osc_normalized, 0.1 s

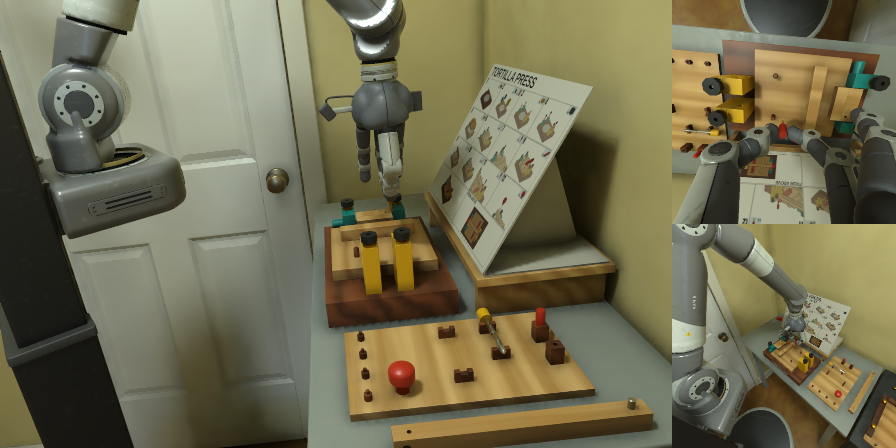R 448 -262 188, 0 0 -100, 53 85 0, 8, tips 0 -18 175, 30 95 176, 0 13 178, -30 95 176. Base. Camera -100 -926 461, 51 78 -36, 81 -58 -11

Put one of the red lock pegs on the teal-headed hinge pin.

[0.097, 0.141, -0.033, 0.004, -0.007, 0.088, 1.00, 0.000, 0.000, 0.000, 0.000, 0.000, 0.000, 0.000, 0.000, 0.000, 0.000, 0.000, 0.000, 0.000, 0.000, 0.000]
